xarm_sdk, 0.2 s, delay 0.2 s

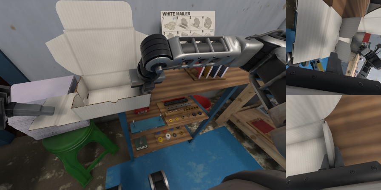R 438 -104 865, 55 0 -83, 1 -100 0, 9. L 364 201 889, 19 -79 -58, -1 -59 80, 0. Base. Head -15 42. Camera 120 -21 1112, 72 -19 -67, -26 -97 0
right.set_servo_cartesian([437.5, -103.8, 865.0, 179.8, -33.6, 0.4])
right.set_gripper_position(70)
left.set_servo_cartesian([363.8, 201.4, 888.5, 125.9, -6.7, 8.3])
left.set_gripper_position(0)
base.move(0.0, 0.0, 0.0)
head.move(-14.9, 42.0)

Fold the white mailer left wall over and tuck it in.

right.set_servo_cartesian([438.1, -103.4, 863.0, 179.9, -34.0, 0.0])
right.set_gripper_position(0)
left.set_servo_cartesian([319.5, 244.0, 871.1, 117.2, -1.2, 23.4])
